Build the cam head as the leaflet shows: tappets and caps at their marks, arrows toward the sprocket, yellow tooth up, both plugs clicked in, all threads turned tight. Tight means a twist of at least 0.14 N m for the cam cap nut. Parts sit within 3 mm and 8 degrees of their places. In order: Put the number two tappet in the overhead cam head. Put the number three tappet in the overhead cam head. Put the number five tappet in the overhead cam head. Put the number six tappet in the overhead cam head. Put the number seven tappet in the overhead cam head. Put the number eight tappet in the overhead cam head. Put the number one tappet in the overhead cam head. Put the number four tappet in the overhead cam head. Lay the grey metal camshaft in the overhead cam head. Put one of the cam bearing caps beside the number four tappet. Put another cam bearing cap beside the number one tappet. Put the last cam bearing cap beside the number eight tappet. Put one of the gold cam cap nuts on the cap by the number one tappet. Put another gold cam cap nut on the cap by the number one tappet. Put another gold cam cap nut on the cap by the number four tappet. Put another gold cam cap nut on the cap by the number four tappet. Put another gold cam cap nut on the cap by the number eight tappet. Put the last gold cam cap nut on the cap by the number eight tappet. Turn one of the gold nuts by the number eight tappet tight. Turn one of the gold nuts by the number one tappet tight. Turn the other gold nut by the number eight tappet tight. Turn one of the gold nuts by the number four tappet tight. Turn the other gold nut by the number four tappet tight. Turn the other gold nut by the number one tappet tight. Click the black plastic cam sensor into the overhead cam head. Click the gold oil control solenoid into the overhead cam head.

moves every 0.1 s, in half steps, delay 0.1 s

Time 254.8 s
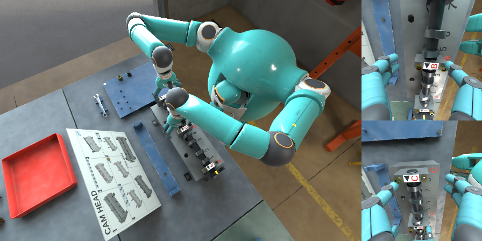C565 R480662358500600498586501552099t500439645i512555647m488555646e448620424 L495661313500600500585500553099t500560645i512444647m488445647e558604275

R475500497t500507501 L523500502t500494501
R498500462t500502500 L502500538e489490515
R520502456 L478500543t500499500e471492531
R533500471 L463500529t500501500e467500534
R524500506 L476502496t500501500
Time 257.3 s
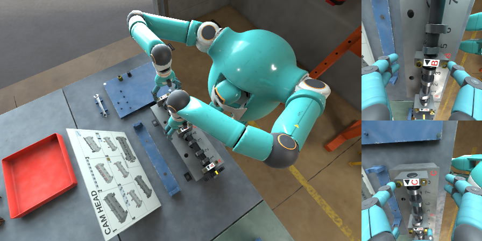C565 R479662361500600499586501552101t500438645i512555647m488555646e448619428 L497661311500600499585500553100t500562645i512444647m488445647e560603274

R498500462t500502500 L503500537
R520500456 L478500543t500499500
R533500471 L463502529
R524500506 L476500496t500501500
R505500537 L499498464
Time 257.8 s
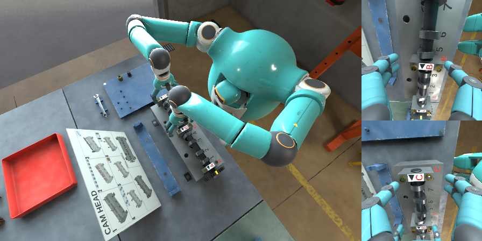C565 R480662355501600499586500552095t500444645i512555647m488555646e447621420 L495661317500600499585500553094t500556646i512444647m488445647e557603277

R480500544 L524498456
R465502535 L535500465
R477502498t500507501 L523502502t500494501
R498500462t500502501 L503500537
R520500456 L478500543t500499500
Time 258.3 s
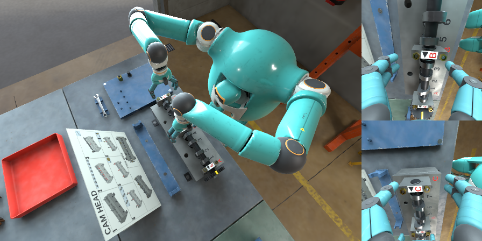C565 R476662361500600499586500552095t500443645i512555647m488555646e449620430 L500661311500600499585500553096t500557646i512444647m488445647e562603272

R533500471 L463502529
R524500506 L476502496e490498513
R505500537 L499500462
R480500544 L524498456
R466502535 L538502464
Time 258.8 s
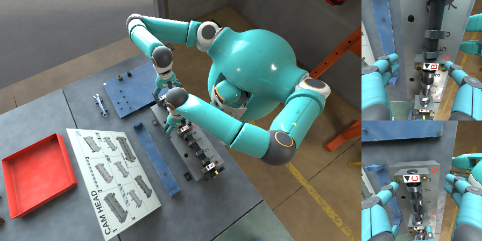C565 R480662358500600498586501552099t500439645i512555647m488555646e448621424 L494661314500600500585500553098t500559645i512444647m488445647e558603276

R477502496t500507501 L524500500
R495500463t500502500 L501500536
R518500455 L476502544
R535500472t500499500 L463502529
R525500507 L476500494
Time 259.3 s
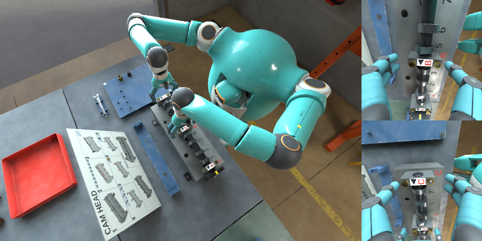C565 R478662356501600499586500552095t500444646i512555647m488555646e447622423 L497661315500600499585500553095t500557646i512444647m488445647e559603275

R503500537 L499498462
R480500544 L523500458
R466502535t500505500 L537500466
R477502496t500507501 L524500500t500494501
R492500464t500502500 L507500534
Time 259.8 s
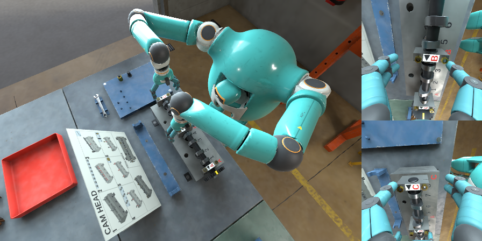C565 R477662362500600499586500552097t500441645i512555647m488555646e449620431 L499661310500600499585500553097t500558645i512444647m488445647e562603272

R499500469 L498500530t500499500
L499500513t500501500
L501500503
hold
R503500497e501494498 L497500501
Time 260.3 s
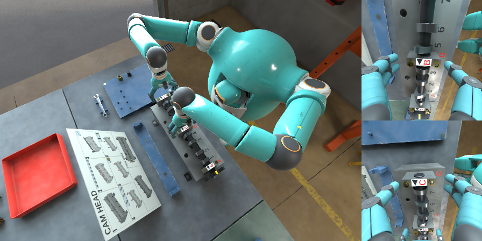C565 R476662357501600499586500551095t500444645i512555647m488555646e448622425 L499661315500600499585500553095t500557646i512444647m488445647e561603273

R519500487 L479500512
R534500483 L466500517
R524502506500498500500 L477502492
R503500537 L498500462
R480500544 L522500457
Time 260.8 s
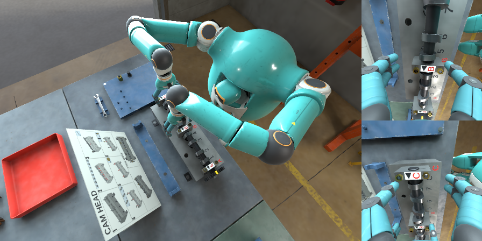C565 R481662356500600499585500552095t500444645i512555647m488555646e447622421 L494661315501600499585500553095t500557646i512444647m488445647e557603277

R466502535 L536500468
R477502498t500506501 L525500503t500494501
R495500463 L501500536t500498500e489488515
R520500456t500501500 L477500542
R534500469 L463500529
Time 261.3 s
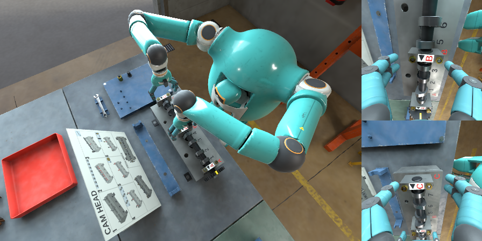C565 R476662359501600499585500552095t500444645i512555647m488555646e448621426 L499662313500600499585500553095t500557646i512444647m488445647e561603273

R524500506t500499500 L476502496
R504500539 L499500462
R480500544 L524498456
R467502534 L537500466
R477502496t500507501 L523500502t500494501
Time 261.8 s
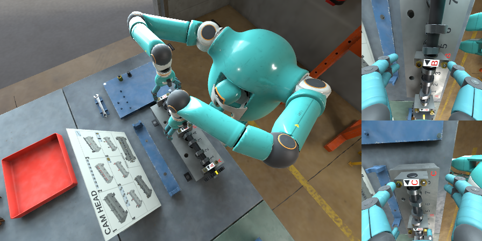C565 R479662361500600499585501552101t500438644i512555647m488555646e448621428 L497661311500600499585500553100t500561645i512444647m488445647e560603274

R495500463t500503500 L501500536t500498501
R520500456t500501500 L478500543
R535500472 L464500530
R524500506 L476500496
R503500537 L498500462
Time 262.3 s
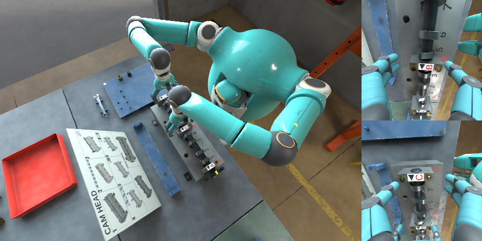C565 R480662355500600499585500552095t500444645i512555647m488555646e447623420 L495661317500600499585500553095t500556646i512444647m488445647e557603277

R480500544 L524500456
R464502536 L537500466t500497500
R477502498t500506501 L523500502t500495500
R498500462 L501500536
R520500456t500501500 L478502543
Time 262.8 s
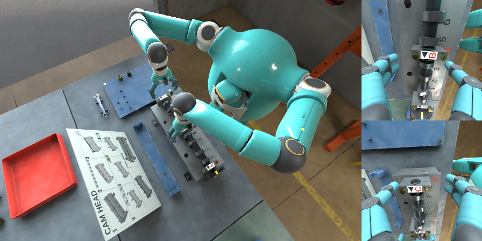C565 R476662361500600499585500552095t500443645i512555647m488555646e449621430 L500661311500600499585500553095t500557646i512444647m488445647e562603272

R533500471t500499500e492502450 L464502530
R524500506 L476500494t500501500e488496512
R505500537 L499500462
R480498544 L522496457
R465504535t500504501 L535502465
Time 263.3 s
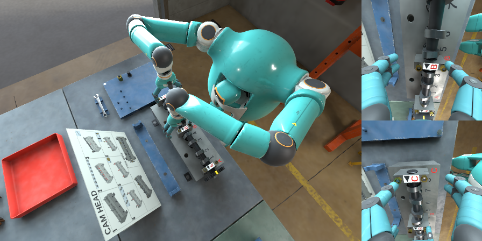C565 R480662358500600498585501552099t500439645i512555647m488555646e448621424 L495661313500600500585500553098t500560645i512444647m488445647e558603276

R476504496t500507501 L523502502t500494501
R497500463t500503500 L503500537t500498501
R520500456t500501500 L478500543t500499500
R533500471t500499500 L464502530
R524500506 L476502496
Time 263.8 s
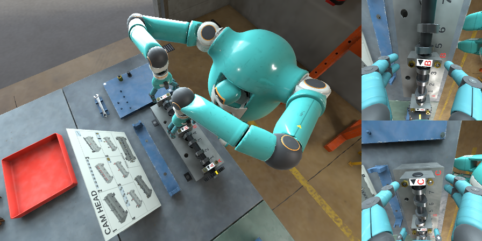C565 R478662356501600499585500552094t500444645i512555647m488555646e447622423 L498662315500600499585500553095t500557646i512444647m488445647e559602275

R505500537 L497500463
R480500544 L522498455
R465502535t500504501 L538500464
R477502496t500506501 L524500500t500494501
R497500463 L503500537t500498501
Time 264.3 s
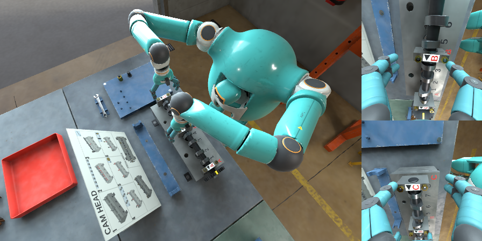C565 R477662362500600499585500552097t500441645i512555647m488555646e449621430 L499662310500600499585500553096t500558645i512444647m488445647e562603272

R519500458 L478500545
R533500471t500499500 L464500530t500501500
R524500504 L476502494
R505500537 L498502462
R480500544 L522500457e533494471
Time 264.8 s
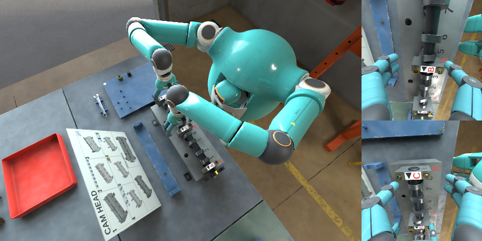C565 R481662356500600499585500552096t500443646i512555647m488555646e447623421 L494662316500600499585500553095t500557646i512444647m488445647e557604277

R465502535t500505500 L537500466
R477502498t500507501 L526498501t500494501
R498500462 L503500537
R520500456t500501500 L477502542t500499500
R533500471t500499500 L463502529
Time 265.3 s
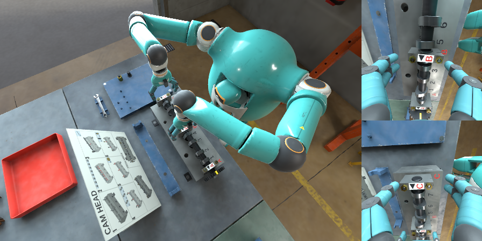C565 R476662358501600499585500552095t500444645i512555647m488555646e448623426 L499662313500600499585500553095t500556646i512444647m488445647e561602273

R524500506t500499500 L476500496
R502500538 L499500462
R480500544 L524500456
R466502535 L535500465
R477502496t500507501 L523500502t500495501
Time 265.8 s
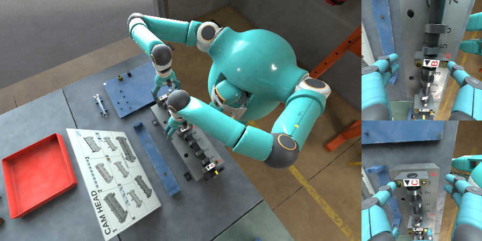C565 R479662361500600499585501552100t500438645i512555647m488555646e448622427 L497662311500600499585500553099t500561645i512444647m488445647e560603274

R492500464t500503500 L506500536t500498500
R499500469t500501500 L498500530
R500500489t500499500 L499500513
Lt500501500
hold
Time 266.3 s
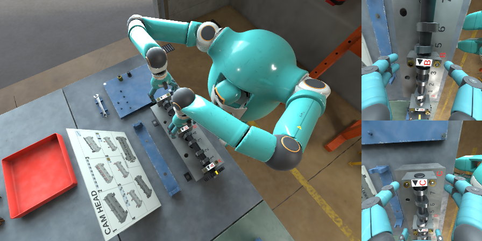C565 R476662357500600499585500552095t500444645i512555647m488555646e447623424 L499662314500600499585500553094t500556645i512444647m488445647e561603273

R503500497 L496500500
R519502487e498494479 L480502511
R534502483e497486468 L466502517
R524500506e503476503 L475500493
R503500537e509478544 L497500463
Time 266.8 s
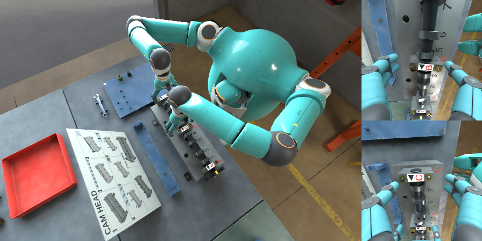C565 R480662355500600499585500552095t500443645i512555647m488555646e447622420 L495662317500600499585500553095t500557646i512444647m488445647e557603277

R478496543e514480566 L522496457
R466504535 L537504466
R477502498t500507501 L524502500t500494501
R495502463t500503500 L503502537
R518500455t500501500 L478500545t500499500
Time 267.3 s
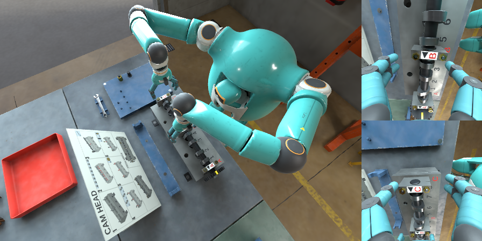C565 R476662361500600499585500552096t500443645i512555647m488555646e449618430 L500662311500600499585500553096t500557645i512444647m488445647e563603272

R535500472 L463500529
R525498507t500499500 L476500494
R503500537 L499500462
R479500541 L523500458
R465502535t500504501 L538500464
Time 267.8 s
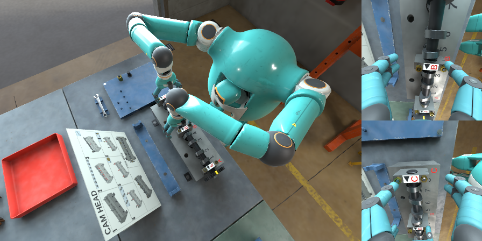C565 R480662358500600498585501552099t500440645i512555647m488555646e448620425 L495662314500600500585500553097t500559645i512444647m488445647e558604276

R477502498t500506501 L524500500t500495501e517490488
R497500463 L501500536
R520500456t500501500 L478500543
R533500471t500499500 L464500530
R524500506t500499500 L476500496
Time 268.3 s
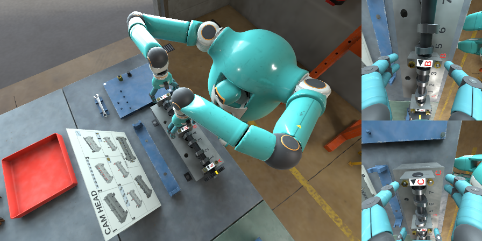C565 R478662356501600499585500552095t500444645i512555647m488555646e448621423 L497662315500600499585500553095t500556646i512444647m488445647e559602275

R505500537 L498500462
R480500544 L522500455
R465502535t500504501 L537502466t500497500
R477502496t500507501 L523500502t500494501
R498500462t500503500 L501500536
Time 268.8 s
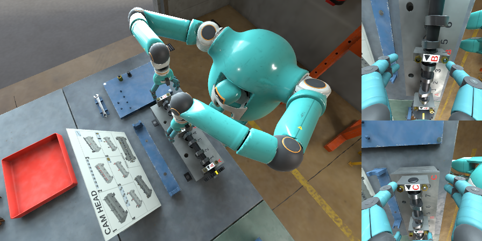C565 R477662362500600499585501552097t500441645i512555647m488555646e449619431 L499662310500600499585500553097t500558645i512444647m488445647e562603272

R520500456t500501500e488508440 L478500543t500499500
R533500471 L464500530t500501500
R524500506t500499500 L476500494
R502500538 L499500462
R480500544 L524500456
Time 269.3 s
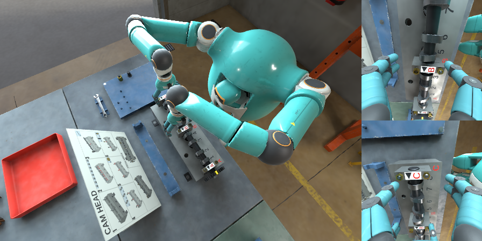C565 R481663356500600499585500552095t500444646i512555647m488555646e447620421 L494662315500600499585500553095t500557646i512444647m488445647e557604277

R466502535 L537500466e538492469
R477502498t500506501 L523500502t500494501
R495500463 L501500538t500497500
R520500456t500501500 L477502542t500499500
R536500470 L463502529
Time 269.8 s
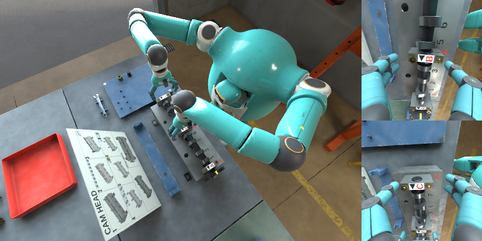C565 R476662359500600499585500552095t500444646i512555647m488555646e448620427 L499662313500600499585500553095t500556646i512444647m488445647e561603273

R524500506 L476500496t500501500
R502500538 L499500462
R480500544 L524500456
R467502534 L538500464t500497500
R477504496t500506501 L524500500t500494501
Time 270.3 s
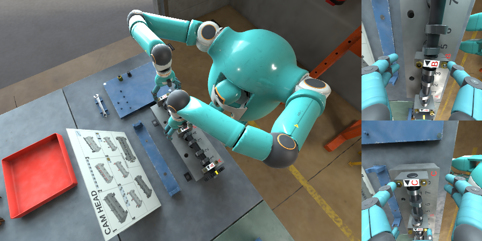C565 R479662361500600498585501552100t500438644i512555647m488555646e449619428 L496662311500600499585500553100t500561645i512444647m488445647e560603274

R495500463 L503500537
R520500456t500501500 L478502545t500499500
R535500472t500499500 L463500529t500501500
R524500506 L476500494
R503500537 L499500462
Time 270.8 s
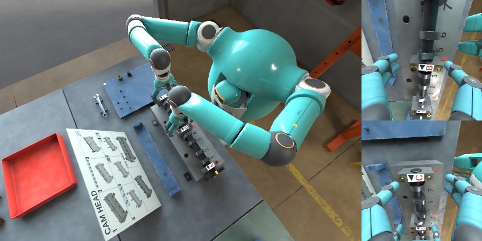C565 R480663355500600499585500552095t500444645i512555647m488555646e447622421 L495662317500600499585500553094t500556646i512444647m488445647e557603277

R480500544 L523500458
R466502535t500504501 L537500466e538492469
R477502498t500506501 L523500502t500494501e518490489
R496500461 L501500536t500497500e487492514
R520500456t500501500 L477502542t500499500
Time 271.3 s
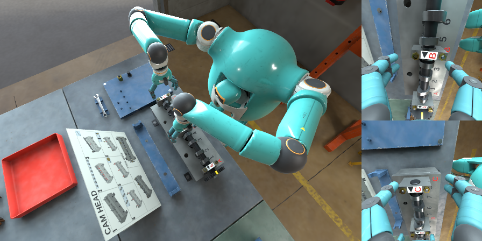C565 R476662361500600499585500552096t500443646i512555647m488555646e449620430 L500662311500600499585500553096t500557646i512444647m488445647e563603272

R533500471 L463502527
R524498506 L477500496t500501500
R505500537 L499500464
R480500544 L522498455
R465502535 L538500464
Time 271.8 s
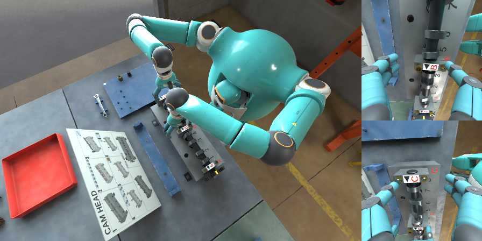C565 R480662358500600498585501552099t500440645i512555647m488555646e448621424 L495662314500600500585500553098t500559645i512444647m488445647e558603276

R477504498t500506501e503496508 L526502501t500494501
R494502464t500502500 L506500536t500498500
R500500467 L497500531
Rt500499500
Rt500499500
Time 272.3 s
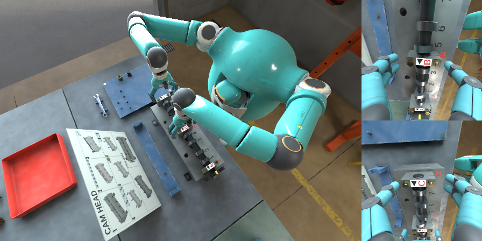C565 R476663357501600499585500552094t500444645i512555647m488555646e448621425 L499662314500600499585500553095t500556646i512444647m488445647e561603273

hold
R503500497 L497500501
R519502487 L479502512
R534502483 L463502518
R525502509 L475500493
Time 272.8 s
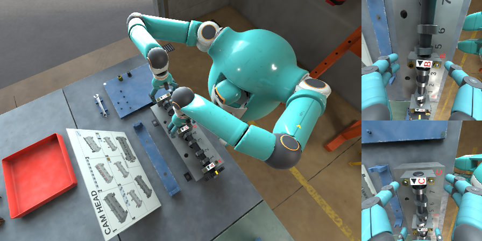C565 R478663356500600499585500552095t500443645i512555647m488555646e447621423 L497662316500600499585500553095t500556645i512444647m488445647e559603275

R502500538 L499500462
R478500543 L524500456
R465502535t500504501 L537500466
R477502496t500506501 L523500502t500494501
R497500463 L501500536
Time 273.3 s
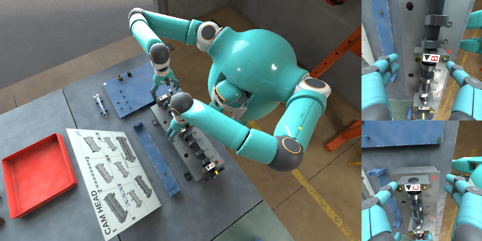C565 R477663362500600499585501552097t500441645i512555647m488555646e449619431 L499662310500600499585500553097t500558645i512444647m488445647e562604272

R520500456t500501500 L477502542t500499500e471492531
R533500471 L464500530t500501500
R524500506t500499500 L477500496t500501500
R504500539 L499500462
R480500544 L522500455
